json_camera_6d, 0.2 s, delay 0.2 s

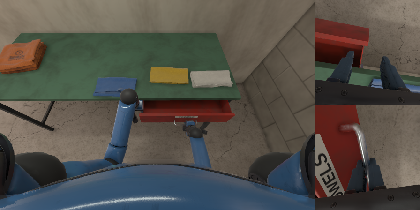R 211 143 926, 0 -9 100, 1 100 9, 12. L -125 33 770, 0 31 95, -100 1 0, 54. Base. Head 0 60. Camera 1586, 0 -50 -87
{"right": {"position": [0.211, 0.143, 0.926], "rotation": [1.000, -0.009, 0.001, 0.009, 0.996, 0.093], "gripper": 0.012}, "left": {"position": [-0.125, 0.033, 0.770], "rotation": [0.007, 0.951, -0.309, -1.000, 0.007, -0.002], "gripper": 0.054}, "base": [0.000, 0.000, 0.000], "head": [-0.001, 1.051]}

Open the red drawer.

{"right": {"position": [0.211, 0.192, 0.900], "rotation": [1.000, -0.003, 0.002, 0.003, 0.996, 0.088], "gripper": 0.000}, "left": {"position": [-0.125, 0.033, 0.770], "rotation": [0.007, 0.951, -0.308, -1.000, 0.007, -0.002], "gripper": 0.054}, "base": [0.000, 0.000, 0.000], "head": [-0.001, 1.051]}
